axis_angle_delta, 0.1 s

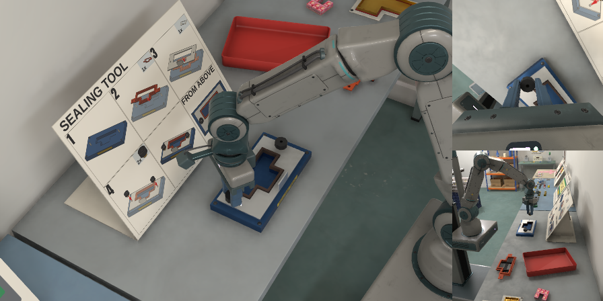R 470 183 81, 0 0 -100, 88 -48 0, 27. Base. Camera -48 834 1194, 41 -50 -76, -80 -60 -3

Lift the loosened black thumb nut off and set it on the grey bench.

position: 0.8 3.6 -0.6; rotation: 0.00 0.02 -1.00 26.0; gripper: 1.2
base: 0.0 0.0 0.0
